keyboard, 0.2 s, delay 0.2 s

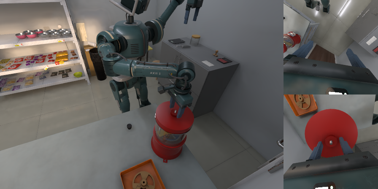R 166 459 411, 0 100 0, -35 0 94, 55. L 325 198 972, 0 100 0, 70 0 72, 110. Base. Camera 775, 1 66 75, 100 -1 0

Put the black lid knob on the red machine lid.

R> a5 r23 w3 q1 x3
